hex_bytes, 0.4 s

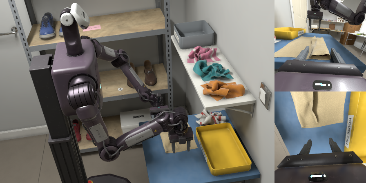R 111 1147 1131, 1 100 0, 100 -1 9, 60. L 33 1194 1400, 10 0 -100, -100 0 -10, 76. Base. Camera 1207, -5 57 82, 100 9 0

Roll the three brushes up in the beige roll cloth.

8008008008008008007457EF80080A8008008005D3800800800
